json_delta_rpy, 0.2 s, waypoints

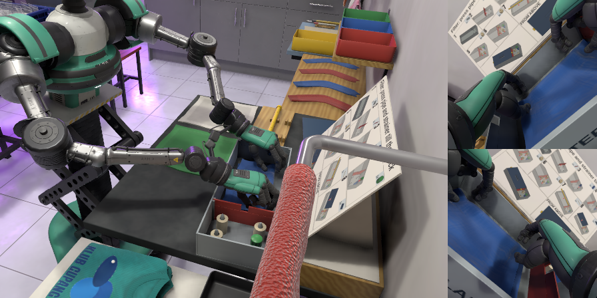R 736 -142 33, 40 8 -91, 84 37 40, 29, tips 15 25 124, 24 69 126, 6 69 125, -10 41 66, -21 39 59. L 703 23 33, 40 6 -92, -92 4 -39, 29, tips 15 -25 124, 24 -68 125, 6 -69 125, -10 -40 66, -21 -40 59. Base. Camera 909 -796 664, -33 75 -57, 90 43 4

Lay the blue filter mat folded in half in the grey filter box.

{"right": {"position": {"x": -1.5, "y": -1.1, "z": 1.5}, "rotation": {"roll": -0.1, "pitch": 0.2, "yaw": 0.0}, "grip": 0.37, "thumb": {"thumb_x": 0.1, "thumb_y": -6.6, "thumb_z": 0.9}, "index": {"index_x": 0.0, "index_y": 0.2, "index_z": -0.4}, "middle": {"middle_x": -0.1, "middle_y": -0.1, "middle_z": 0.2}, "ring": {"ring_x": 0.0, "ring_y": 0.1, "ring_z": -0.7}, "little": {"little_x": 0.3, "little_y": 0.0, "little_z": 0.0}}, "left": {"position": {"x": -0.6, "y": -0.5, "z": 2.5}, "rotation": {"roll": 0.0, "pitch": 0.1, "yaw": 0.0}, "grip": 0.36, "thumb": {"thumb_x": 0.0, "thumb_y": 5.6, "thumb_z": 0.8}, "index": {"index_x": -0.1, "index_y": -0.2, "index_z": 0.0}, "middle": {"middle_x": 0.2, "middle_y": 0.3, "middle_z": 0.0}, "ring": {"ring_x": 0.0, "ring_y": -0.3, "ring_z": 0.0}, "little": {"little_x": 0.4, "little_y": 0.0, "little_z": -0.7}}, "base": {"forward": -0.1, "left": 0.1, "turn_left": 0.0}}
